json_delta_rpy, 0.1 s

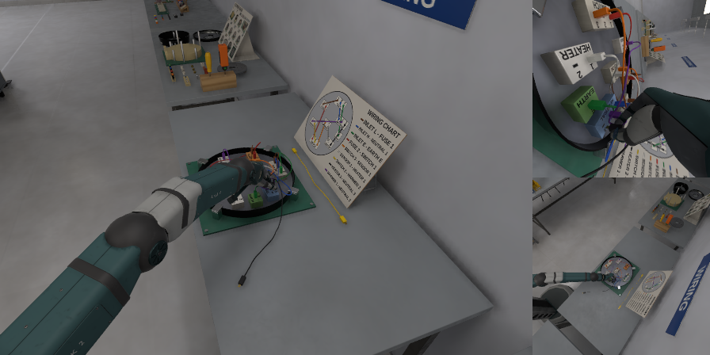R 694 -556 78, 0 -62 -78, 100 -1 1, 1, tips 13 36 125, 16 59 127, 7 45 63. Base. Camera -50 -339 766, 74 -20 -65, -26 -97 0

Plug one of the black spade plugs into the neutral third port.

{"arm": {"position": {"x": 0.6, "y": 0.2, "z": -2.1}, "grip": 0.00}}
